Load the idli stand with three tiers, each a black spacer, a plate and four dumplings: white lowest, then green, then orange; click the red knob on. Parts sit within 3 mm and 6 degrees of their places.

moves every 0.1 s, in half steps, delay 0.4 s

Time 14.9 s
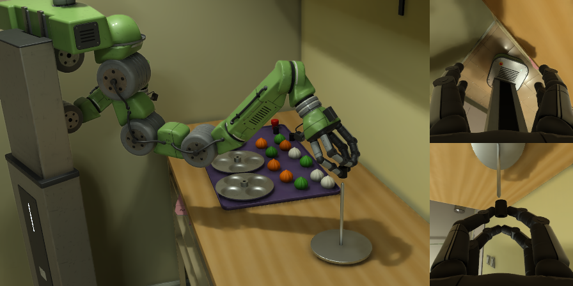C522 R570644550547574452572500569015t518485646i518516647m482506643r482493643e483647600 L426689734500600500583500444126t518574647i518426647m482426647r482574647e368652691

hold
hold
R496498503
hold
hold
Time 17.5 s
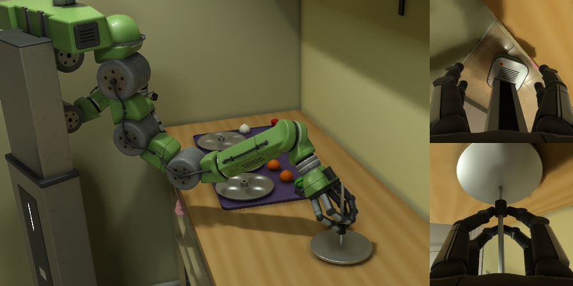C522 R569684550547573451572500570015t518484647i518515646m482506643r482493643e472665604 L426689734500600500583500444126t518574647i518426647m482426647r482574647e368652691

Rt500499500i500501500r500499500
Rt500498500i500502500m500502500r500498500
Rt500498500i500502500m500502500r500497500
Rt500494500i500505500m500508501r500492501
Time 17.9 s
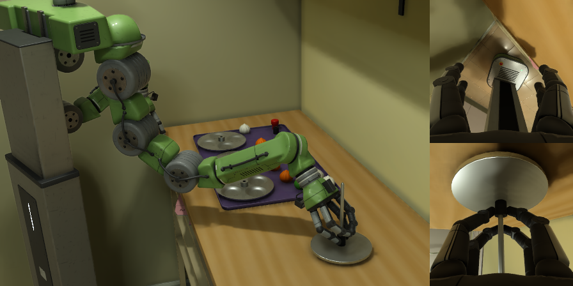C522 R569690550547573451572500570015t518484647i518516647m482506644r482493643e470667605 L426689734500600500583500444126t518574647i518426647m482426647r482574647e368652691

Ri500506500m500512502r500489502
Rm500512502r500489502
Rm500509502r500492502
Rr500495501
Rm500503501r500497501
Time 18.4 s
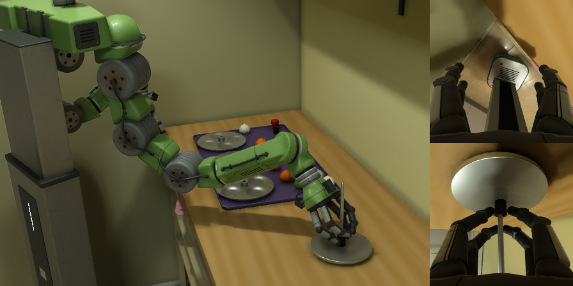C522 R569690550548573451572500570022t518480647i518519647m482510644r482489644e470667605 L426689734500600500583500444126t518574647i518426647m482426647r482574647e368652691

hold
hold
R494482504m500501500
R489464508
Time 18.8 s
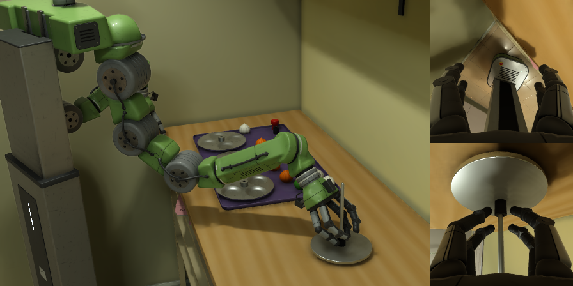C522 R569690550548573451572500570031t518476647i518524647m482522646r482478646e470667605 L426689734500600500583500444126t518574647i518426647m482426647r482574647e368652691

R473450525
R457448544
R447456561
R452466575t500499499i500501499m500502500r500498500
R474470585499496502500
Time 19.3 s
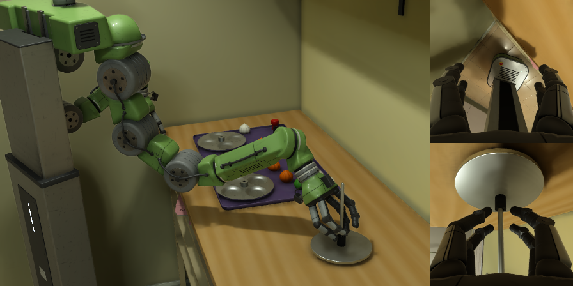C522 R568686551548573451572500570031t518476647i518524647m482523646r482477646e470667605 L426689734500600500583500444126t518574647i518426647m482426647r482574647e368652691

R499470592499494502500t500499500i500501500
R516472585500492500500
R521478574500492500500
R517478572500492500500
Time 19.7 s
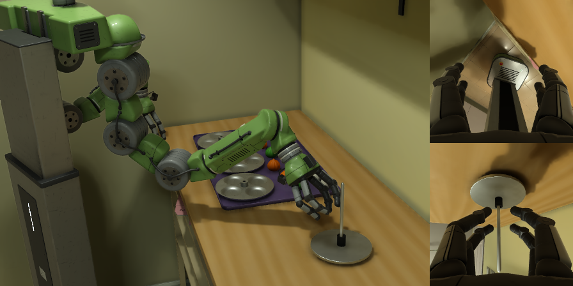C522 R559678564548573451572499570032t518476647i518524647m482524646r482476647e463668610 L426689734500600500583500444126t518574647i518426647m482426647r482574647e368652691

R508478577500490500500
R487480589502488501500
R463484598502486501500
R441486598500486500500
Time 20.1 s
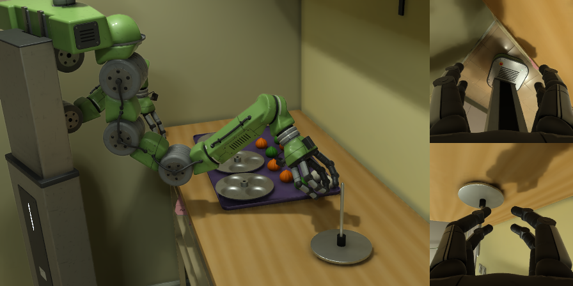C522 R562673581550573453568500574034t518475647i518525647m482525647r482475647e464666614 L426689735500600500583500444126t518574647i518426647m482426647r482574647e368652691

R426492591500486500500e435508516
R415498584500488500500e424506506 Le500502500
R409500577502488501500
R406504573502486501500
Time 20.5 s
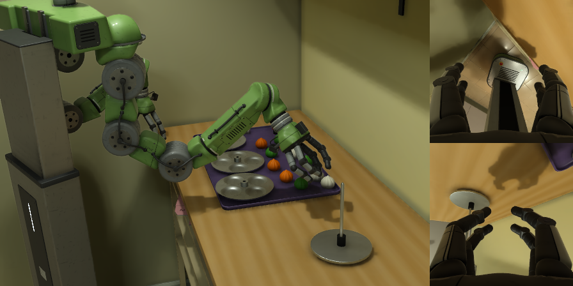C522 R559669600554573458561500579033t518475647i518525647m482525647r482475647e462666619 L426689734500600500583500444126t518574647i518426647m482426647r482574647e368652691

R405506571502486501500
R404510568500486500500
R405516566499488502500
R411526562499490502500
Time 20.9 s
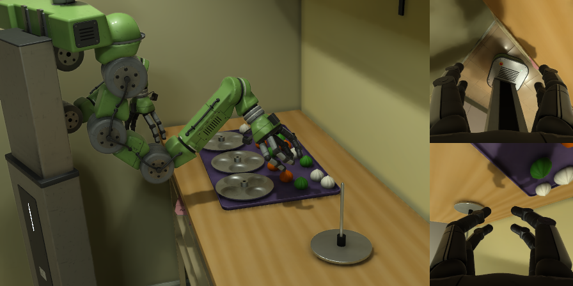C522 R542668617558573463554500584033t518475647i518525647m482525647r482475647e448667621 L425689735500600500583500444126t518574647i518426647m482426647r482574647e368652691

R424534555
R448538535502498501500
R475538517
R491524505
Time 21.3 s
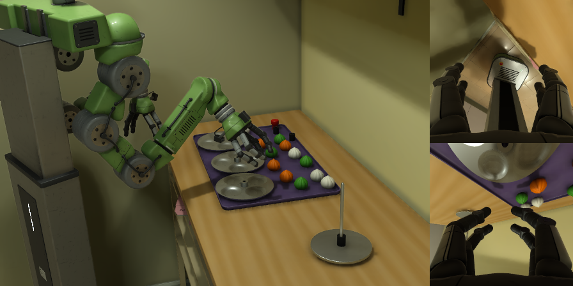C522 R523671632561573469545500589033t518475647i518525647m482525647r482475647e433668616 L425689735500600500583500444126t518574647i518426647m482426647r482574647e368652691

hold
R498500499
hold
R498502499
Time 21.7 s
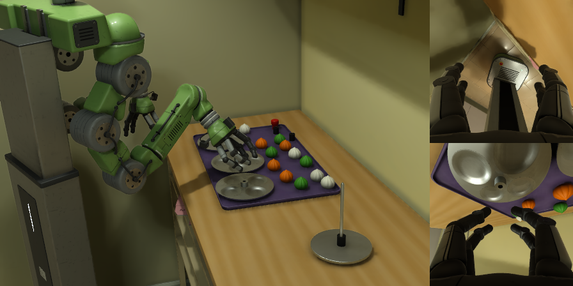C522 R514678638562573470544500590033t518475647i518525647m482525647r482475647e427670610 L425689735500600500583500444126t518574647i518426647m482426647r482574647e368652691

R500514500
R500530500
R500546500
R500550500
R498542499
R498530499
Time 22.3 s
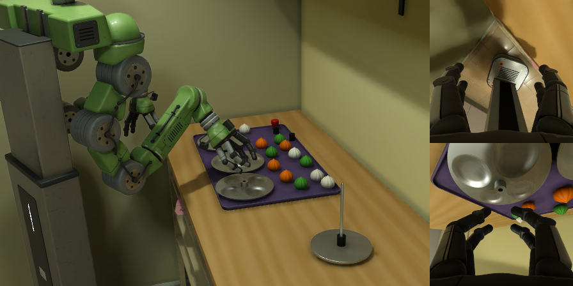C522 R514679638562573470544500590033t518475647i518525647m482525647r482475647e427670610 L425689735500600500583500444126t518574647i518426647m482426647r482574647e368652691

R498516499
hold
hold
hold
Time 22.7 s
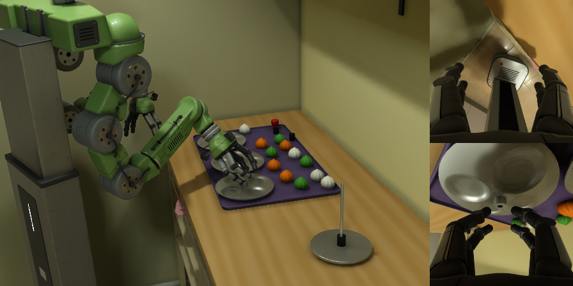C522 R514689638561573470544500590033t518475647i518525647m482525647r482475647e424673608 L426689735500600500583500444126t518574647i518426647m482426647r482574647e368652691

hold
hold
R501498498
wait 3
Rt500506500i500494500m500495500r500505500
Rt500512500i500489500m500489500r500511500
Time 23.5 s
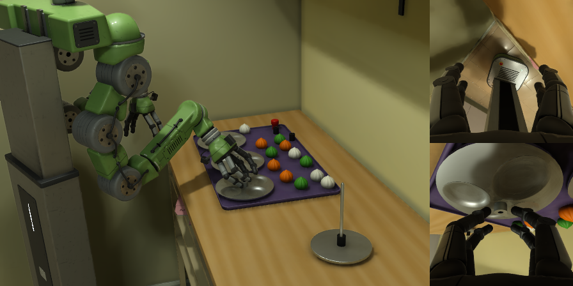C522 R514691638561573470544500590033t518475647i518525647m482525647r482475647e424673607 L425689735500600500583500444126t518574647i518426647m482426647r482574647e368652691

Rt500503499i500496499m500496499r500504499
Rt500506498i500490497m500490497r500510497
Rt500505497i500491496m500492497r500508497
Rt500506498i500491497
R500490500
R498474499t500506499m500498500r500502500
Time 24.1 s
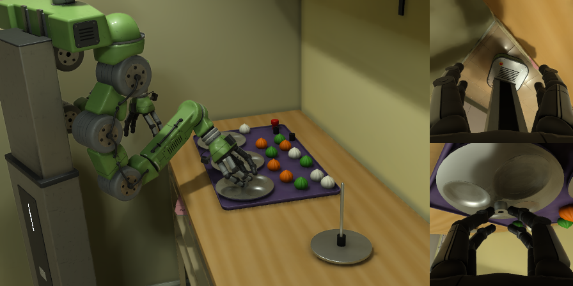C522 R514691638561573470544500590020t518482647i518518647m482518646r482482647e424673607 L425689735500600500583500444126t518574647i518426647m482426647r482574647e368652691

R503452495i500492498
R510430489t500506498r500501500
R521418479
R532416469500502500500
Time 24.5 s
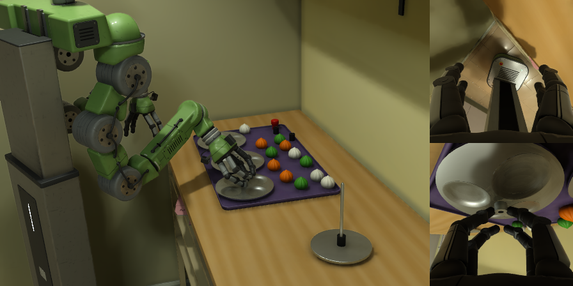C522 R514690638561573470544500590018t518483646i518517646m482511644r482489644e424673607 L426689735500600500583500444126t518574647i518426647m482426647r482574647e368652691

R545420459500506500500
R557422449498512499500
R563424441498514499500
R566428438500514500500
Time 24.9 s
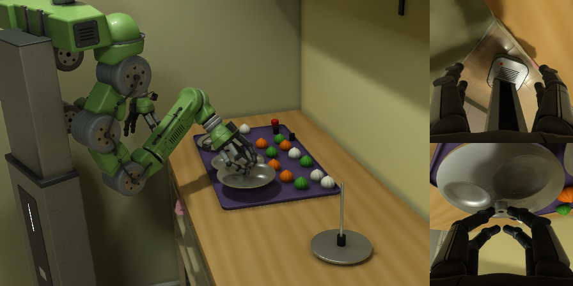C522 R516678636562573470544500590017t518483646i518517646m482510644r482491644e427671611 L425689735500600500583500444126t518574647i518426647m482426647r482574647e368652691

R567432436500514500500
R568434435498514499500
R572438432499514497500
R574444431501514498500
